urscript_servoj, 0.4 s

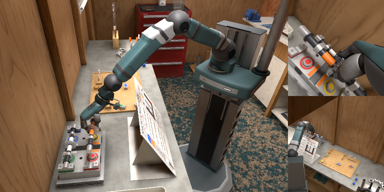R joints 20 54 77 11 10, 728 -225 174, 4 9 -99, 88 -47 -1, 1, tips 13 38 124, 25 57 126, 6 52 122. Torso joints 759. Base. Camera 1075 394 846, -60 -55 -58, -69 73 2
servoj([0.3540, 0.9507, 1.3486, 0.1948, 0.1697])
rq_move(251)
set_thumb([0.013, 0.038, 0.124])
set_index([0.025, 0.057, 0.126])
set_middle([0.006, 0.052, 0.122])
set_torso([0.759])
set_base([0.000, 0.000, 0.0000])

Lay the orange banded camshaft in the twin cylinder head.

servoj([0.3439, 1.0137, 1.3430, 0.1294, 0.1831])
rq_move(255)
set_thumb([0.022, 0.057, 0.117])
set_index([0.020, 0.038, 0.118])
set_base([0.000, 0.000, -0.0001])
